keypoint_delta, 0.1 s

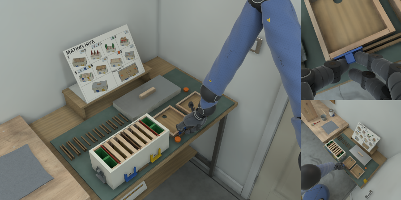R 169 1116 1028, -26 90 34, 94 15 30, 2, tips 0 -14 176, 15 14 178, -15 7 176. Base. Camera 1189, -1 66 75, 100 1 0

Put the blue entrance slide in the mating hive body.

R500497501504500501496499499t500504499i500494498m500500501 B500500500
